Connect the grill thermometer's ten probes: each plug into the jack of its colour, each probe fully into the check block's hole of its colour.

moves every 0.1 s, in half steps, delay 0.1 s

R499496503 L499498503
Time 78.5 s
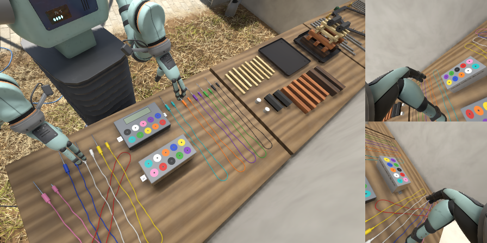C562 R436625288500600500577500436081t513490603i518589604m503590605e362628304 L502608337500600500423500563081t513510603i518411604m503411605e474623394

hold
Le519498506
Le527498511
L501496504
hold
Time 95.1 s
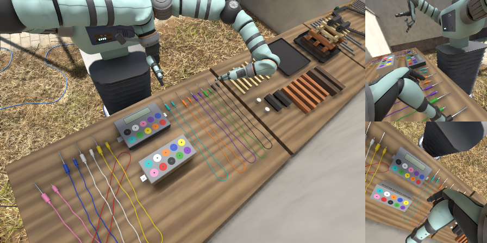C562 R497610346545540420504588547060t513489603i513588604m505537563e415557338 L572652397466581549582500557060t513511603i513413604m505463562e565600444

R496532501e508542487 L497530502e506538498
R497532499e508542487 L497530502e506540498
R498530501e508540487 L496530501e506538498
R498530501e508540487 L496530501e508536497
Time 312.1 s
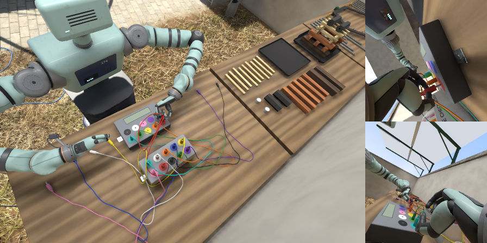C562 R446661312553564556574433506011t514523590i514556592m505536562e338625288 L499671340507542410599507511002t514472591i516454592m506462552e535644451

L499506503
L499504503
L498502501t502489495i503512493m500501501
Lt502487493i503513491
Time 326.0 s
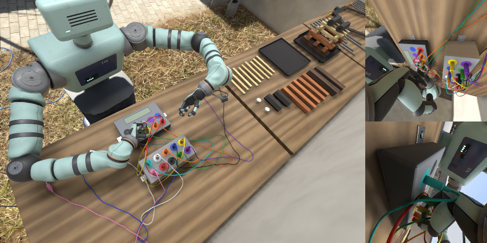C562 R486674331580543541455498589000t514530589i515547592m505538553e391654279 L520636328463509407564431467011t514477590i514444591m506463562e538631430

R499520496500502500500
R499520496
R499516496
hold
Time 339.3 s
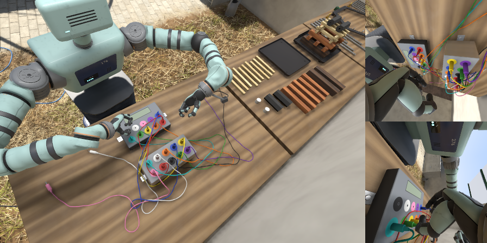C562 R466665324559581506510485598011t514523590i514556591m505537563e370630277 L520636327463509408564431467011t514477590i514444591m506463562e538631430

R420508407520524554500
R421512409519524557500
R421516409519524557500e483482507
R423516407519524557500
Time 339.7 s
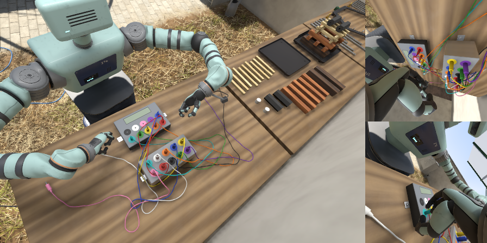C562 R447668304524596512534480592011t514523590i514556591m505537563e359626280 L520636327463509408564431467011t514477590i514444591m506463562e538631430

R423518407518522555500
R421520409517522554500
R419522410516520552500
R419524410515520548500
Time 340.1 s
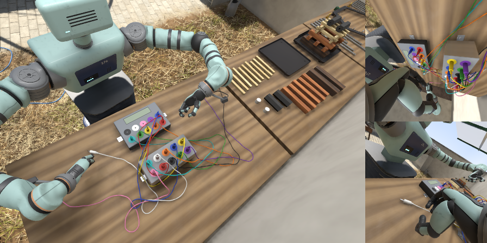C562 R429673284488596526557485581011t514523590i514556591m505537563e357625280 L520636327463509407564431467011t514477590i514444591m506463562e538631430

R420526411514518541500
R425526418510514537500
R440524439506510527500
R457520462503504515500
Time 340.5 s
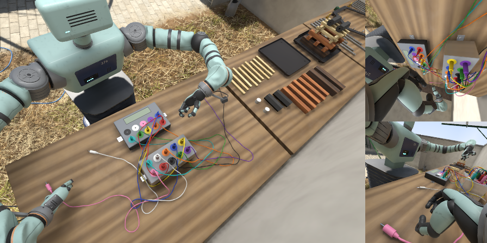C562 R411678265464584540570496571011t514523590i514556591m505537563e361628279 L520636327463509407564431467011t514477590i514444591m506463562e538631430

R476512482
R491502497499500503500
hold
hold
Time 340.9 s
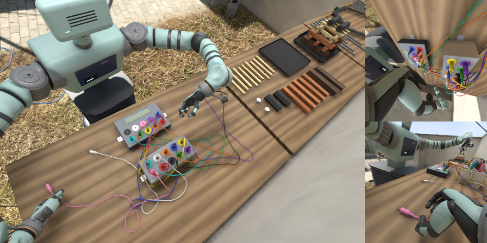C562 R404681259459581542572500569011t514523590i514556591m505537563e363629278 L520636327463509408564431467011t514477590i514444591m506463562e538631430

hold
hold
R485504517
R471514532500502500500
R465522538
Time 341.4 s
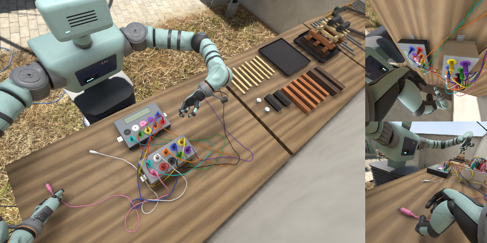C562 R403682260459581542572500570011t514523590i514556591m505537563e362629278 L520636327463509408564431467011t514477590i514444591m506463562e538631430

R469526536500502500500
R480526523500502500500
R491520511
R496510505
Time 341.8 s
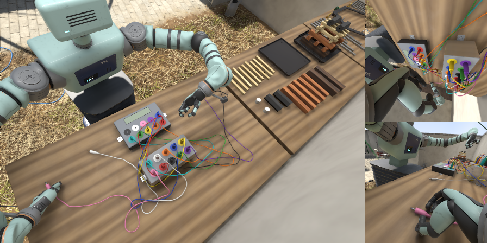C562 R397688267460581543573500568011t514523590i514556591m505537563e353629281 L520636327463509408564431467011t514477590i514444591m506463562e538631430

hold
hold
hold
Rt500504501i501496501
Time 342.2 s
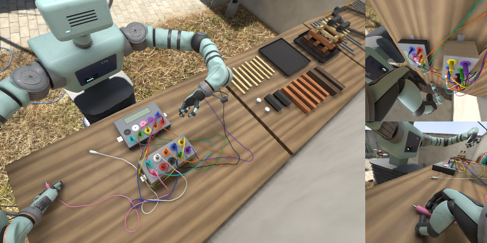C562 R397689267460581543573500568011t515523590i514555591m505537563e353629281 L520636327463509408564431467011t514477590i514444591m506463562e538631429

hold
Rt500504500
Rt499503500i500495500
Ri500495500
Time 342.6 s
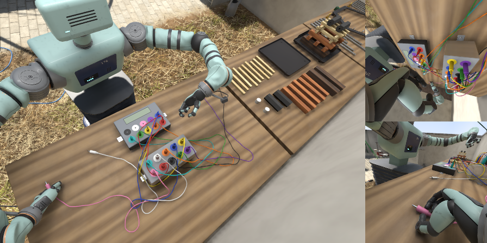C562 R397689267460581543573500568006t516526591i515552592m505537563e353629281 L520636327463509408564431467011t514477590i514444591m506463562e538631429

Rt499502500i500495500
Rt499498500i499500500
Rt500505497i501495497m500500498
Rt501512494i503489493m500500497
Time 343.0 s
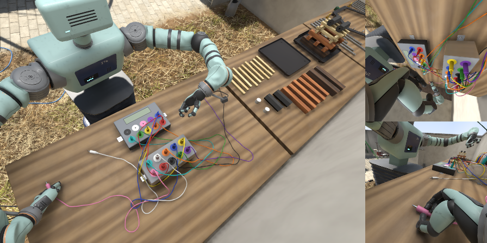C562 R397689267460581543573500568004t515527591i515549592m505537563e353630281 L520636327463509408564431467011t514477590i514444591m506463562e538631429

Rt501517491i503485490
R504486502m500500497
R516462506498498497500t501516492i503485492m500500497
R538444520494494487500t501512495i502488494
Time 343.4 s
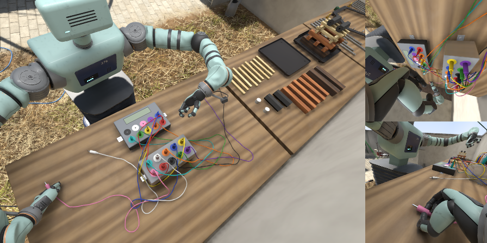C562 R397689267460581543573500568000t515529589i516547590m506537560e353629281 L520636327463509408564431467011t514477590i514444591m506463562e538631429

R565442543490488475500t501507497i501492497m500500497e502474503
R584448559487484463500
R590454569486480454500t502509495i502491494m500500497
R589462570484478451500t502511495i502489493
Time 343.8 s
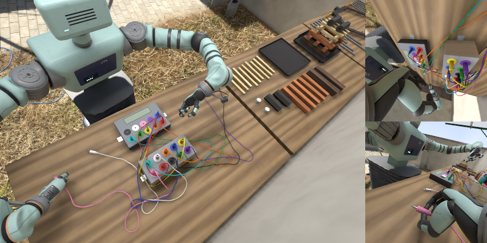C562 R411678275472590533566493575001t514528590i516547592m506537556e352624282 L520636327463509408564431467011t514477590i514444591m506463562e537630430

R586466570481478447500t502513493i501487491m500500498
R582468570482478445500t503515492i498487491m500501498
R576470569483478444500t504516491i501485490
R574474570483478446500
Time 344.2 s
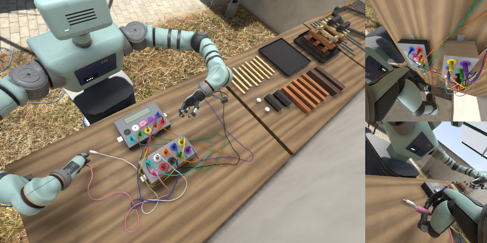C562 R431671289504598518547483587001t514529590i517547591m506537554e352623282 L520636327463509408564431467011t514477590i514444591m506463562e537630430

R574476570483478446500
R576478569482476445500e531508489
R577480571482476445500e541514486
R578482575483476446500
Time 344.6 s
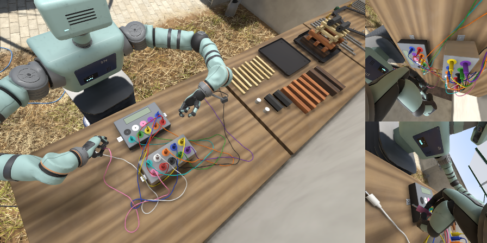C562 R449666304541591508523481596001t515529589i516547591m506538553e356624281 L520636327463509408564431467011t514477590i514444591m506463562e537630429

R579484581482476445500
R580490586481478447500
R578496590483480454500
R566506586487484460500
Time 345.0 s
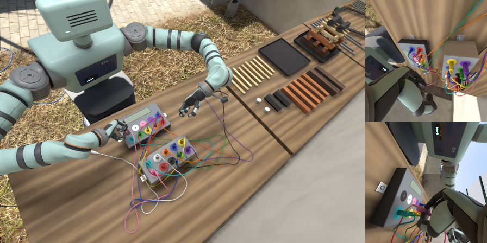C562 R468662321571570507499491600001t515529589i516547591m506538553e368629277 L520636327463509408564431467011t514477590i514444591m506463562e538631429

R548522578491490472500
R528528559494494485500
R509524530
R500518510
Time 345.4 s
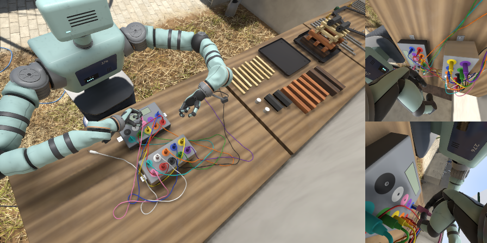C562 R480666337584554509490500599001t516529589i516547591m506538553e383634276 L521636327463509408564431467011t514477590i514444591m506463562e538631429

R497512502t502512494i503489493
R497506502t501508497i501493496m500500499
Rt501506498i501494497
hold
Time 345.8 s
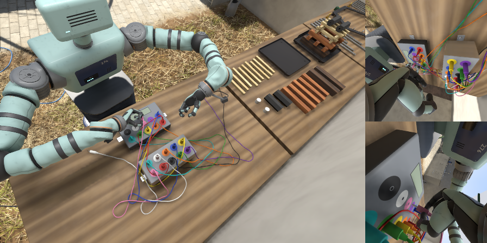C562 R480669338584553509489500599001t516528590i516547591m506538553e384636277 L520636327463509408564431467011t514477590i514444591m506463562e538631430

R498498501t501507497
hold
R499498503499500496500
R499500503497500492500
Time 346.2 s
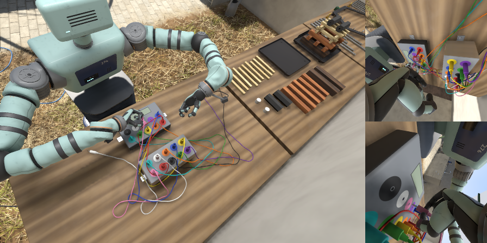C562 R480669338584554509489500599002t516528590i515547591m506538552e384636277 L520636327463509408564431467011t514477590i514444591m506463562e538631430

R498502504497500492500
R498504504496500491500
R497504502497500492500
R498502501
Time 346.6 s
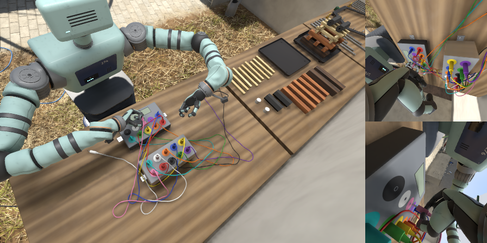C562 R480670339587548508489503599002t516528590i515547591m506538552e383637276 L520636327463509408564431467011t514477590i514444591m506463562e538631430

R498502501
R499504503
R499504503
R498504501
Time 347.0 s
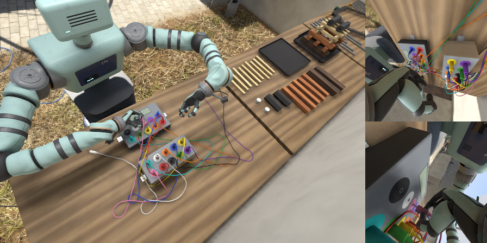C562 R480672339588547508489503599002t516528590i515547591m506538552e383638276 L520636327463509408564431467011t514477590i514444591m506463562e538631430

R497504502
Rt501508496i502492495m500500501
Rt501510495i502491494
Rt501512495i502489493
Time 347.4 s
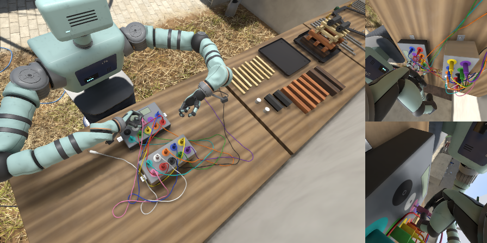C562 R480672339588547508489503599002t515528590i516547591m506538552e383638276 L520636327463509408564431467011t514477590i514444591m506463562e538631429

Rt502513494i502487492
R500500500t503519489i504482487
R501502497t503522486i504480483
R499504498t504523485i505479483
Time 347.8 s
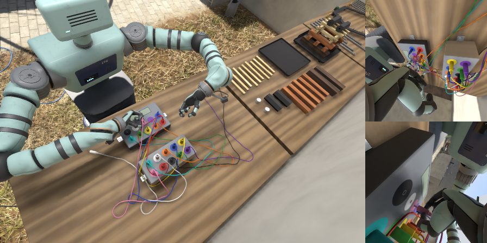C562 R480673339588547508489503599001t515529589i516547591m506538553e383639276 L520636327463509408564431467011t514477590i514444591m506463562e538631429

R500504500t503522486
R499506498
R497510499
R497512499
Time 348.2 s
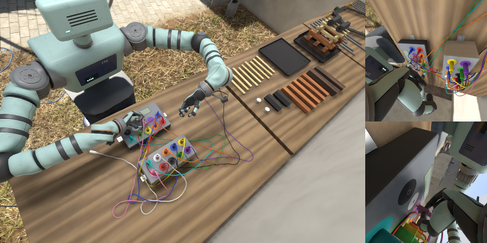C562 R480674338588547508489503599000t516530589i516547591m506538553e383640276 L520636327463509408564431467011t514477590i514444591m506463562e538631429

R498514497
R498512497
R498516497
R498516497
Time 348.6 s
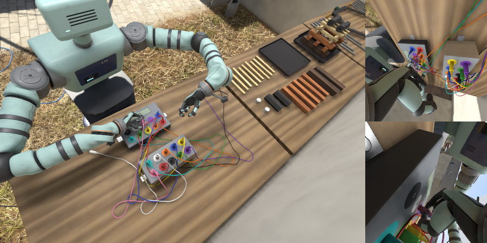C562 R480675338588547508489503599000t515530589i515548591m506538553e383641277 L520636327463509407564431468011t514477590i514444591m506463562e538631429

hold
hold
hold
R499512498
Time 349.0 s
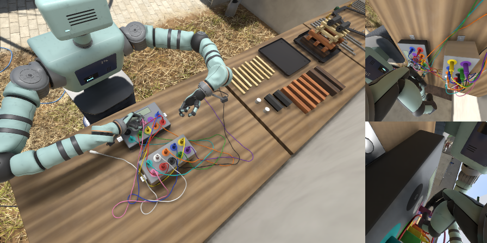C562 R480676338588547508490503599000t513531588i515548591m506538553e383642277 L520636327463509407564431468011t514477590i514444591m506463562e538631429

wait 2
R499506498t503511494i503487492 L498496494
R500500500t501500500i500499500 L499496491502500499500
Rt500499500i500501500
R498498501t500498500i500501500 L498498501503500501500
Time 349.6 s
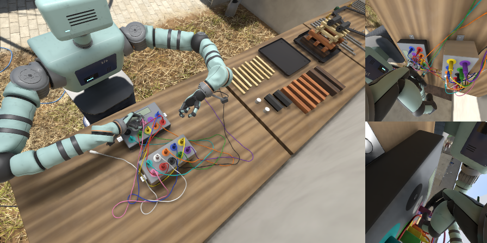C562 R480676338588547508489503599001t513530588i515549592m506538553e383641277 L520636326463510408564431467011t514477590i514444591m506463562e538631428

R487482502t500498500i500501499 L499504520511492505500
R475462495496500498500t500497500i500501499 L501512538520484511500
R476442472484504494500t500495501i499505499m500499504 L504516553530476516500
R487432449468508492500t501496501i499505499m500500505 L506522562542470520500
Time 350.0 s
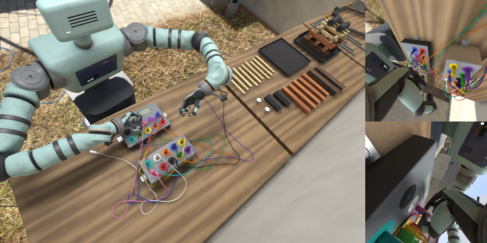C562 R478672337588547507490504599005t513528588i515552592m506538553e380638276 L521638329468516406569436466011t514477590i514444591m506463562e538630432

R498434436453506488500t501497501i499504500m500500505 L507524560546466522500
R505438429445500487500t502499501i500501500m500500505 L508524555547466523500
R508438422446490484500t501499501m500500504 L508522550547466523500
R508440419450478483500m500499504 L507520549547466523500e493478522
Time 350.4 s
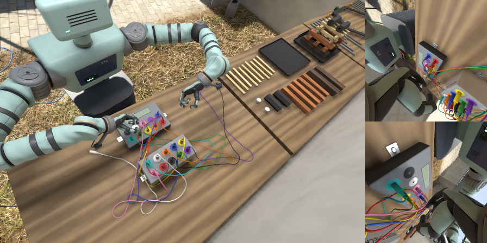C562 R477658323592539490494537593011t514524590i514556591m506537558e373623278 L524644343487543411586460468011t514477590i514444591m506463562e536626443

R509442417460464481500 L507518546545466523500
R510444416471454479500 L505518547545466523500
R513448416483450475500 L506520544547468523500
R513450419493450476500 L508518543547468523500
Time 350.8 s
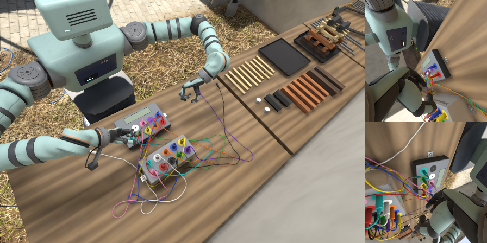C562 R479645305597524505480564574010t514523590i515556591m506536562e370623278 L526650354498571429598486484011t514477590i514444591m506463562e535622449

R510464433499462481500 L508520543547466523500
R508480451501480487500 L506520544546466522500
R505490475500492493500 L506518544546466522500
L507518546546466522500
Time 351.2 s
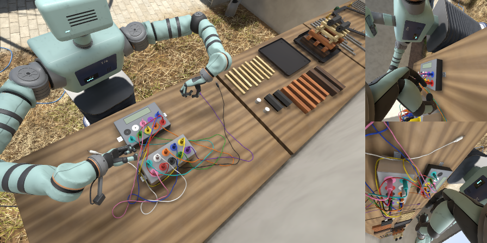C562 R482637290594511532470569566010t514523590i515556591m506536562e377627277 L528656364498591459599506508011t514477590i514444591m506463562e534621452

R498498501 L507520546545466523500
L507522546545466523500
L507524546547466523500
L508526548547466523500
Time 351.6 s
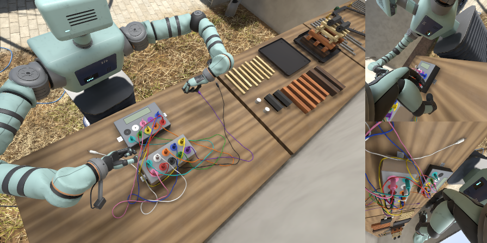C562 R482636289594509533470569565010t514523590i515556591m506536562e378627277 L530661376488599491591515538011t514477590i514444591m506463562e533621454

L509526552546466522500
L508528555546466522500
L509532559545468523500
L509534559541470521500
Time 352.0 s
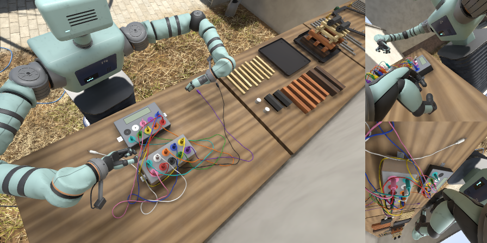C562 R482636289594510533470569565010t514523590i515556591m506536562e378627277 L532668388469593521575510566011t514477590i514444591m506463562e532622457

L508534550532478515500
L504530538518488509500
L502516521508494502500
hold
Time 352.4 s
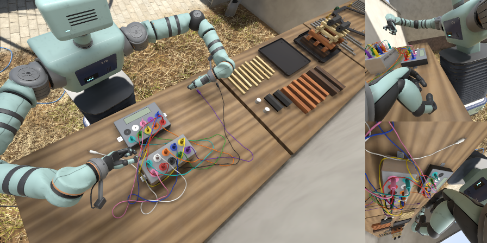C562 R482636289594510533470569565010t514523590i515556591m506536562e378627277 L533675399453581535561502579011t514477590i514444591m506463562e532624461

hold
hold
hold
hold
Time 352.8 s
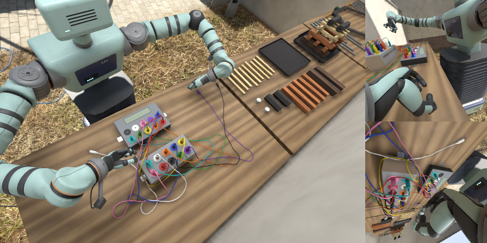C562 R482636289594510533470569565010t514523590i515556591m506536562e378627277 L533676400453581536561500579011t514477590i514444591m506463562e531624461

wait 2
B500504496
B500515484
B500531468
B501544455
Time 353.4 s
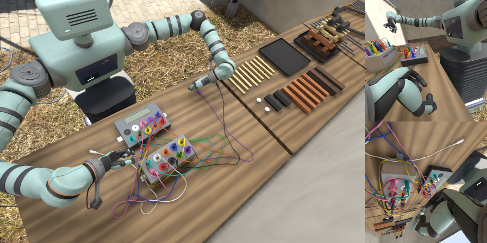C562 R480637289595509530473569567010t514523590i515556591m506536562e377627279 L535675398455581538564500577011t514477590i514444591m506463562e534624460

B502551448
B502553446
B501548450
L495496496500500500500 B501539459
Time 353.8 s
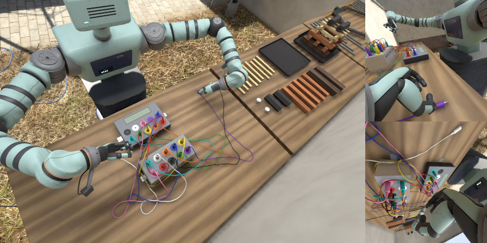C562 R478636293599510514483570570010t514523590i515556591m506536562e373627298 L550676392461581544575501566011t514477590i514444591m506463562e556624453

B500525474
L492494498 B500510489
hold
hold
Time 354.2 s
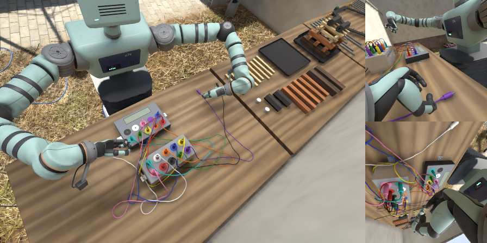C562 R476636294599510507488569571010t514523590i515556591m506536562e371627309 L554676388463581546579501561011t514477590i514444591m506463562e567624447

hold
hold
hold
hold
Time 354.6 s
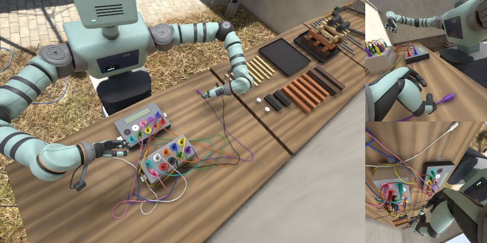C562 R476636294599510508488569571010t514523590i515556591m506536562e372627309 L554676388464581546579501561011t514477590i514444591m506463562e567624447

hold
L497498502
L501508504500502500500
L506516508
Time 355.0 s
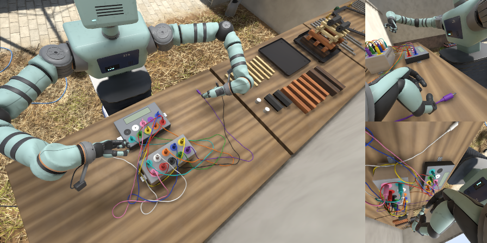C562 R476636294599510508488569571010t514523590i515556591m506536562e372627309 L554676388464581546579501561011t514477590i514444591m506463562e567624447

L502520511502502499500
L495518511
L495508506
hold
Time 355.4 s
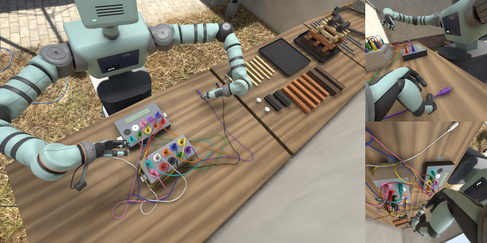C562 R476636294599510508488569571010t514523590i515556591m506536562e372627309 L554681390465581548580500560011t514477590i514444591m506463562e567625447

hold
hold
L487506516
L475516531499500498500
L471524536
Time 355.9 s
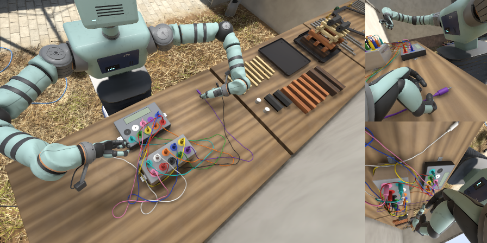C562 R476637294599510508488569571010t514523590i515556591m506536562e372627309 L552682392465581547580500560011t514477590i514444591m506463562e567625448

L474530532498498501500
L485528520
L493518507500500500500
L497508502
